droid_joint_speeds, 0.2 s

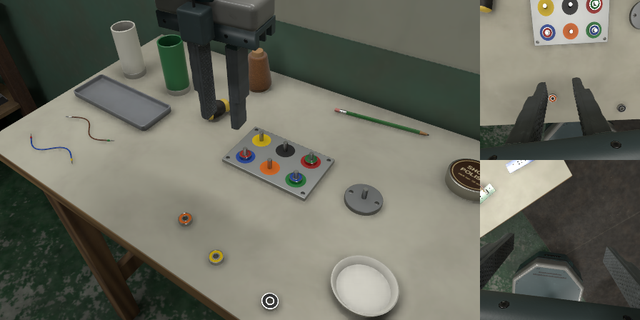R joints 97 6 -82 62 -88 101 -124, 711 4 1017, 0 0 -100, 0 -100 0, 128. L joints 117 79 -113 94 95 -94 61, 515 602 962, 0 0 -100, 72 -69 0, 36. Torso joints 644. Camera 453 177 1293, 13 70 -70, 97 -23 -5

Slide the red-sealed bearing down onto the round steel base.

[0.00, 0.01, 0.00, 0.01, 0.00, 0.00, 0.01, 0.00, -0.04, -0.05, -0.16, -0.29, 0.00, 0.22, 0.48, 0.72, -0.001]
